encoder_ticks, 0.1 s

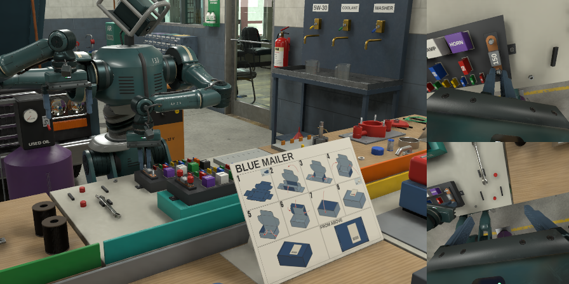R joints 110 77 -81 120 -71 112 -132, 336 -338 1125, 1 0 -100, -2 -100 0, 110. L joints 79 -3 -91 93 79 -90 70, 345 -105 909, 0 0 -100, -43 -90 0, 12. Torso joints 407. Base. Camera 1672 -718 1431, -79 53 -29, 56 83 0
3294,2924,1131,3412,1236,3321,544,110,2945,2018,1010,3101,2945,1025,2842,12,407,0,0,2048

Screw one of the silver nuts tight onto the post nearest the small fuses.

3294,2924,1131,3412,1236,3321,544,110,2938,2017,1017,3099,2937,1018,2907,27,407,0,0,2048
